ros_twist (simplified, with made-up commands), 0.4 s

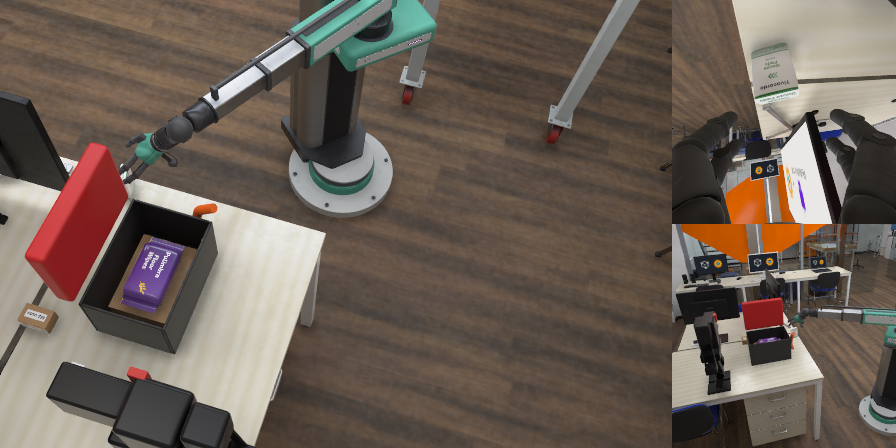R 179 -906 170, -34 -63 -70, 79 -59 15, 103, tips 18 -60 147, 18 60 147, -18 60 147, -18 -60 147. Camera 1408 -1009 1870, -39 29 -87, 48 87 7

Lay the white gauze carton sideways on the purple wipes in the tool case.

twist: {linear: {x: -0.022, y: -0.017, z: -0.066}, angular: {x: 0.52, y: 0.04, z: 0.40}}
gripper: {position: 0.104}
thumb: {thumb_x: 0.000, thumb_y: 0.000, thumb_z: 0.000}
index: {index_x: 0.000, index_y: 0.000, index_z: 0.000}
middle: {middle_x: 0.000, middle_y: 0.000, middle_z: 0.000}
ring: {ring_x: 0.000, ring_y: 0.000, ring_z: 0.000}
